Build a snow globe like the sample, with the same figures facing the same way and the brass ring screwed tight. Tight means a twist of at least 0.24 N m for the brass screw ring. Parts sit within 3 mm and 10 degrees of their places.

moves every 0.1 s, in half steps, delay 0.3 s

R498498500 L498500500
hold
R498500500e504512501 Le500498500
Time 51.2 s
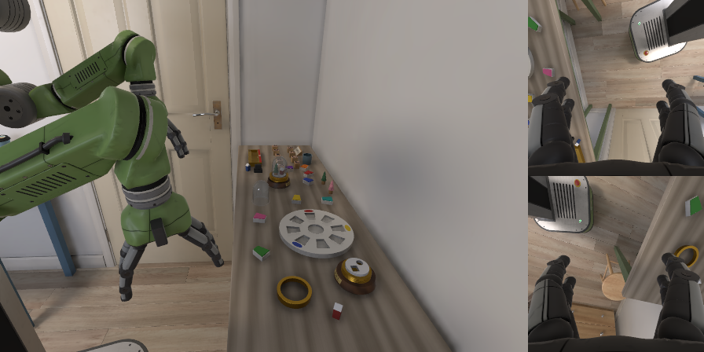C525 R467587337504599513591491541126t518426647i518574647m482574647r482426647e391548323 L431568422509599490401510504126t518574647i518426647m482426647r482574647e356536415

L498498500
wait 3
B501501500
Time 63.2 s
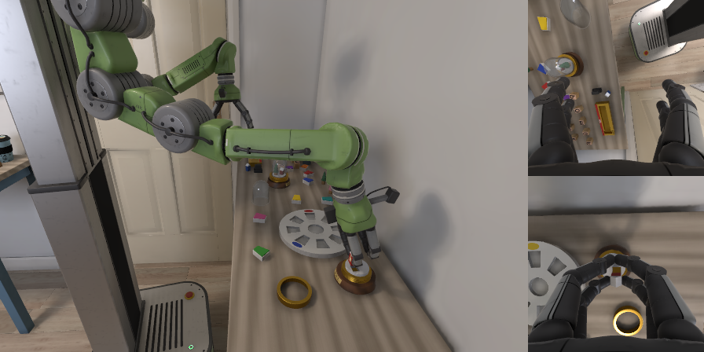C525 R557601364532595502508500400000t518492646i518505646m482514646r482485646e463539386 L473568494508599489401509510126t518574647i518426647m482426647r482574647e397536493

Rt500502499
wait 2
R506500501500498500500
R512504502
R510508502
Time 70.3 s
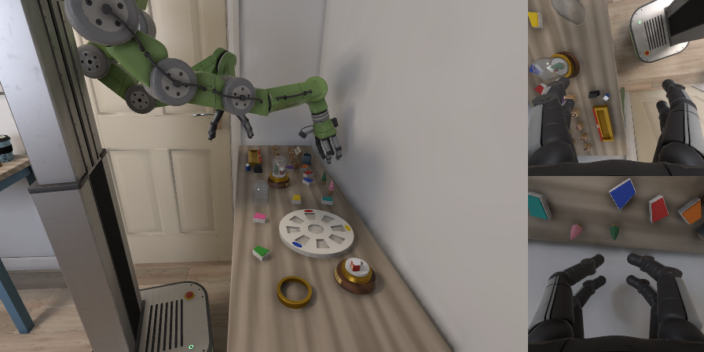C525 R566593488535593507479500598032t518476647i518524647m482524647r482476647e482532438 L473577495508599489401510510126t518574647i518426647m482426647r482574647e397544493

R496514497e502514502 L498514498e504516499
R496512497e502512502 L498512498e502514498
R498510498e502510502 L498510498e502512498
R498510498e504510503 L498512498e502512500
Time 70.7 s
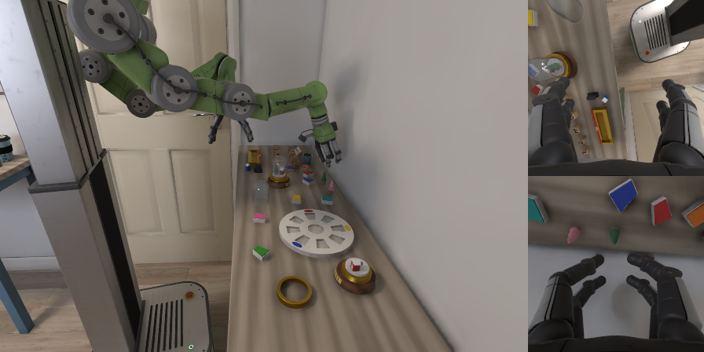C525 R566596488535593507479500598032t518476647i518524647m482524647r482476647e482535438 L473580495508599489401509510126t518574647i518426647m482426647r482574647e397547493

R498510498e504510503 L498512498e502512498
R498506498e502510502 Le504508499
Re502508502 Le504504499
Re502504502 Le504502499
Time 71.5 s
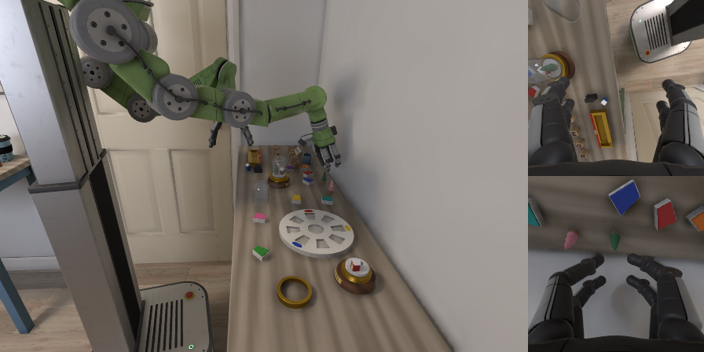C525 R566599488535593507479500598032t518476647i518524647m482524647r482476647e481539438 L473583495508599489401509510126t518574647i518426647m482426647r482574647e397551493

R499544496
R498542498
R496538497
R496528497
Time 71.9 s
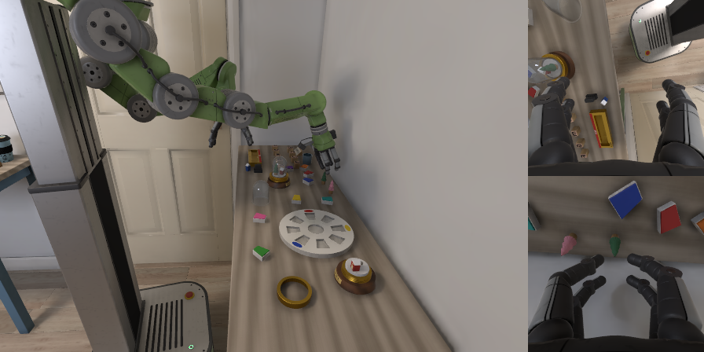C525 R566604488535593507479500598032t518476647i518524647m482524647r482476647e482540438 L473583495508599489401510510126t518574647i518426647m482426647r482574647e397551493

R496516497
hold
hold
hold
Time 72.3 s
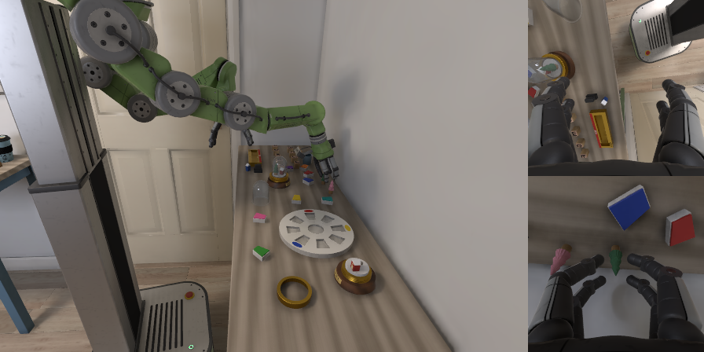C525 R566612488535593507479500598032t518476647i518524647m482524647r482476647e482541438 L473583495508599489401509510126t518574647i518426647m482426647r482574647e397551493

hold
Rt500505500i500495500m500495500r500505500
hold
Rt500505500i500495500m500495500r500505500
Rt500505500i500494500m500495500r500505500
Rt500505500i500495500m500495500r500505500
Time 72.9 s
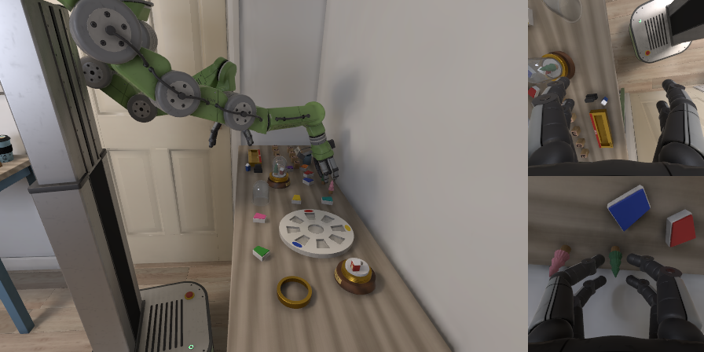C525 R566612488535593507479500598028t518478647i518522647m482522647r482478647e482541438 L473583495508599489401509510126t518574647i518426647m482426647r482574647e397551493

Rt500505500i500495500m500495500r500505500
Rt500505500i500494500m500495500r500506500
Rt500500499i500499500m500495500r500506500
Rm500495500r500506500
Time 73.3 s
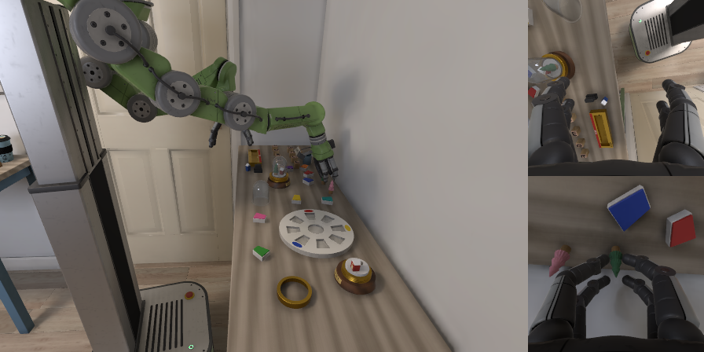C525 R566612488535593507479500598016t518485647i518516647m482516647r482484647e482541438 L473583495508599489401510510126t518574647i518426647m482426647r482574647e397551493

Rm500494500r500506500
Rm500494500r500506500
Rt500499501m500494500r500505500
Rt500502500i500493498m500496498r500504498
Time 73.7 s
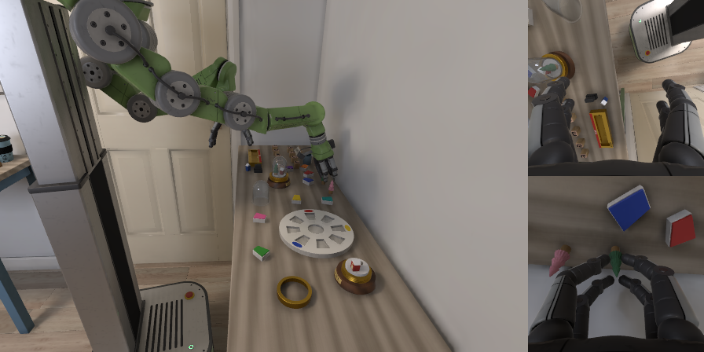C525 R566612488535593507479500598015t518484646i518516647m482511647r482490647e482541438 L473583495508599489401510510126t518574647i518426647m482426647r482574647e397551493

Rt500506498i500488496m500492495r500508495
Rt500510496i500485494m500488493r500512493
hold
Rt500510496r500512494
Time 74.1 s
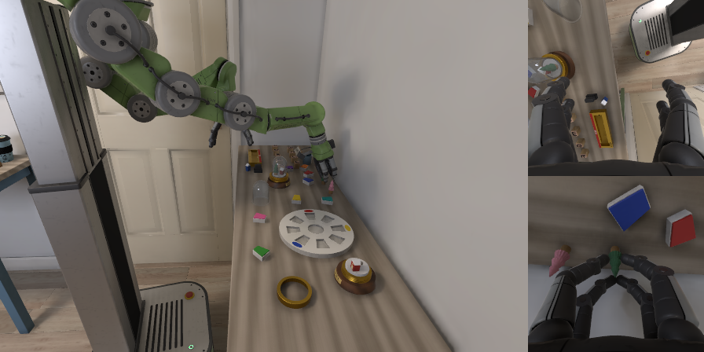C525 R566612488535593507479500598014t518484647i518514647m482507647r482494647e482541438 L473583495508599489401509510126t518574647i518426647m482426647r482574647e397551493

Ri500487495
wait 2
R498476498
R497454493500498500500
R487444470500494500500
R475450437500490500500
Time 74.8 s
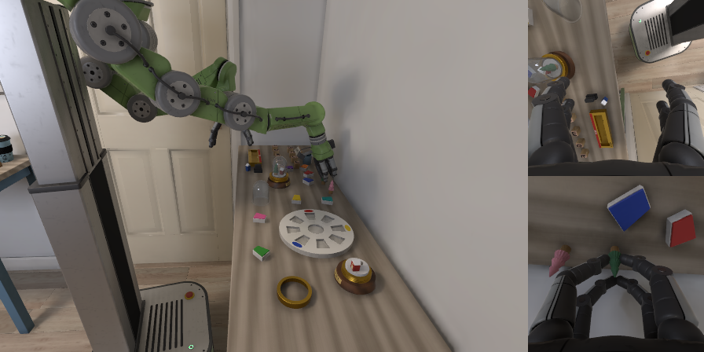C525 R566612488535593507479500598012t518485646i518513647m482506646r482495646e482541438 L473583495508599489401509510126t518574647i518426647m482426647r482574647e397551493

R465464414500486500500
R461476401500486500500
R460486396500486500500
R460488396498488500500
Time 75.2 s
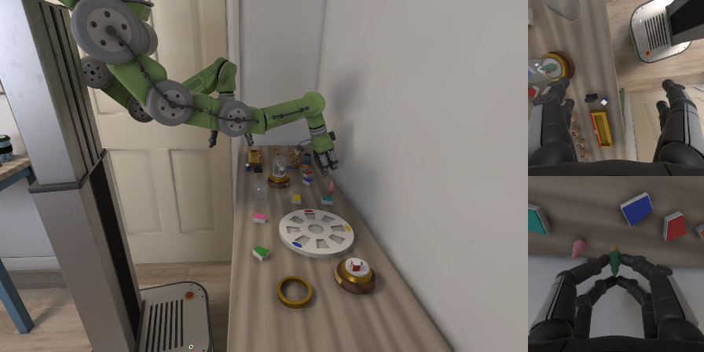C525 R564602482535593509475500597012t518485646i518513647m482506646r482495646e478546433 L473583495508599489401509510126t518574647i518426647m482426647r482574647e397551493

R459490398498488502500
R460490396498488502500
R462490395500488502500
R466490395500488502500
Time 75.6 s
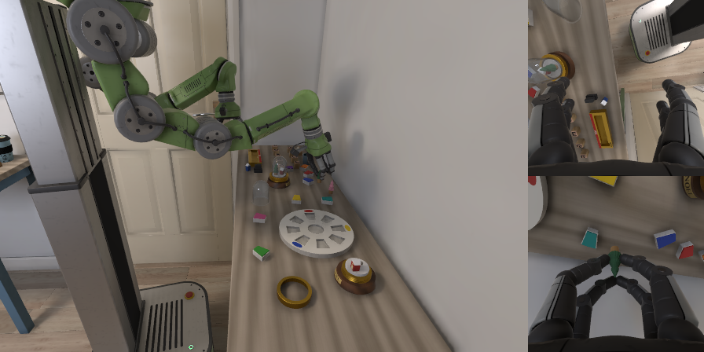C525 R554597458534593513464500593012t518485646i518513647m482506646r482495646e464558416 L473583494508599489401509510126t518574647i518426647m482426647r482574647e397551493

R474492393498486500500
R485494390498486500500
R495494390500488502500
R505494391500488502500
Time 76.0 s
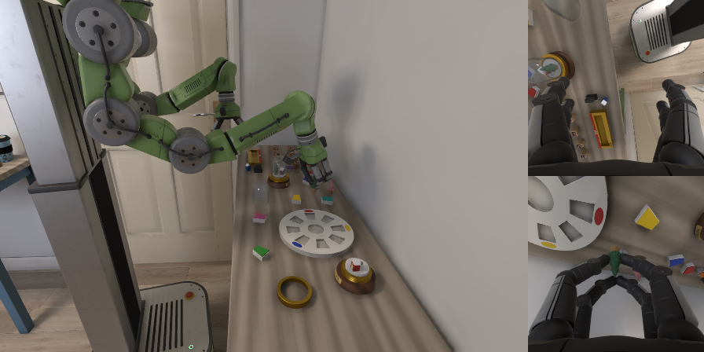C525 R547595440533593516457499590012t518485646i518513647m482506646r482495646e456560407 L473583495508599489401509510126t518574647i518426647m482426647r482574647e397551493

R517496393498486500500
R527498395498486500500e529482470
R534498396498488500500e537476467
R538498399498490500500
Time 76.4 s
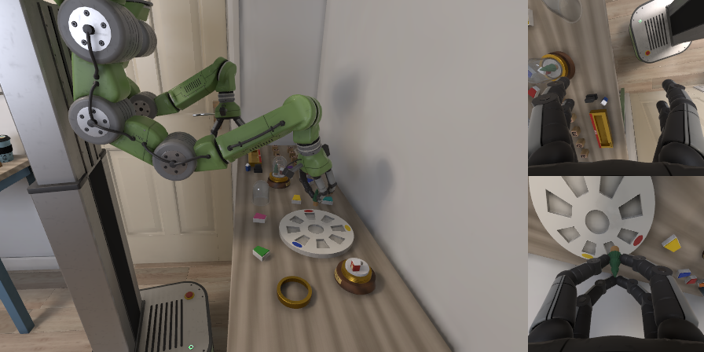C525 R545594414531593520447499585012t518485646i518513647m482506646r482495646e454560398 L473583495508599489401510510126t518574647i518426647m482426647r482574647e397551493

R540498401498490500500
R541498403498488500500
R536498413500488500500
R530498424500492500500
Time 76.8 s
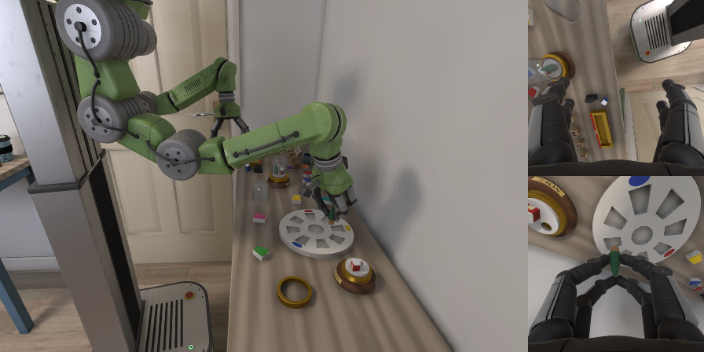C525 R552594394529593522440500580012t518485646i518513647m482506646r482495646e460556392 L473583494508599489401510510126t518574647i518426647m482426647r482574647e397551493

R521496445498494498500
R513496466
R504498485
hold
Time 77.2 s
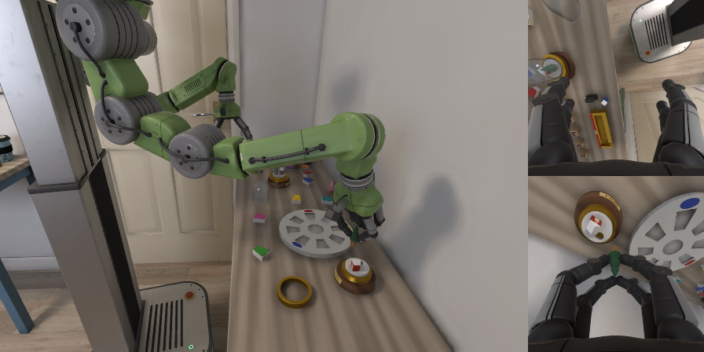C525 R560594375526593525434499575012t518485646i518513647m482506646r482495646e471551383 L473583494508599489401509510126t518574647i518426647m482426647r482574647e397551493

hold
hold
hold
R498498502
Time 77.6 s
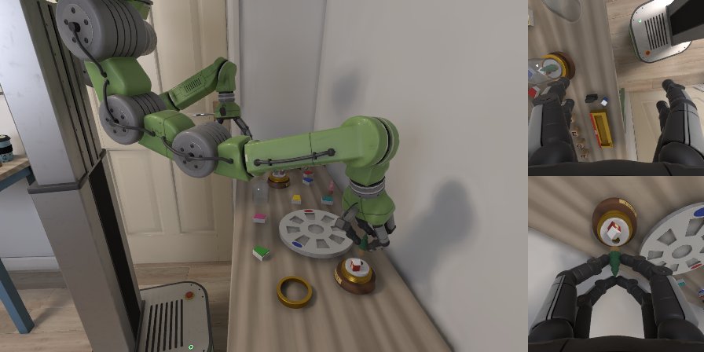C525 R561594370527593524433500574012t518485646i518513647m482506646r482495646e473549381 L473583494508599489401509510126t518574647i518426647m482426647r482574647e397551493

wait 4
R497496504
R497496506
hold
hold
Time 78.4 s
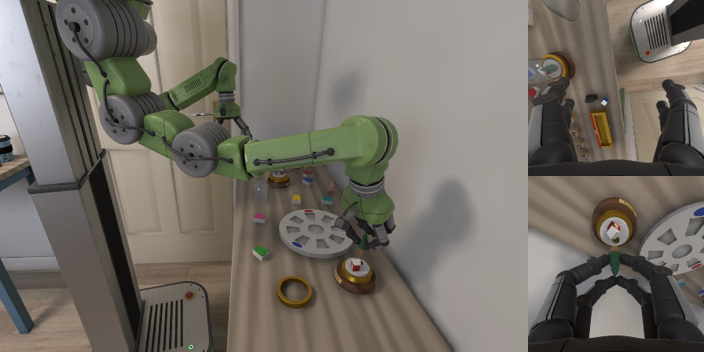C525 R561594371527593524433500574012t518485646i518513647m482506646r482495646e473549381 L473583494508599489401509510126t518574647i518426647m482426647r482574647e397551493

hold
R498506502
R500516502
R500524502
R498528502
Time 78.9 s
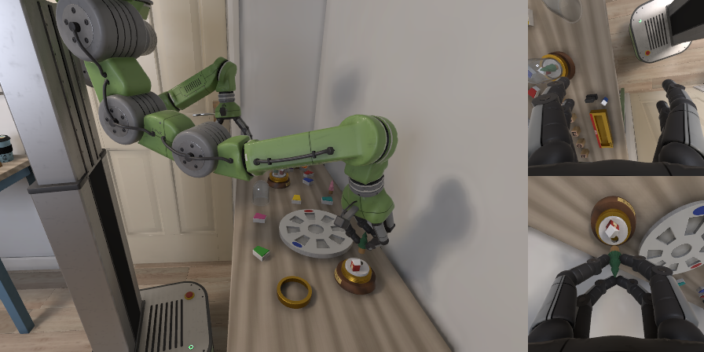C525 R561594371527593524433500574012t518485646i518513647m482506646r482495646e473549381 L473583494508599489401509510126t518574647i518426647m482426647r482574647e397551493

R496524501
R498516502
R498510500
R498508502
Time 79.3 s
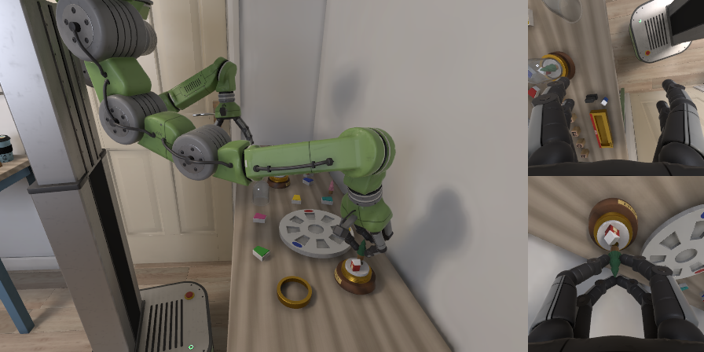C525 R562600371527593524433500574012t518485646i518513647m482506646r482495646e472551381 L473583494508599489401509510126t518574647i518426647m482426647r482574647e397551493

R496508501
R498506502
R498504502
hold
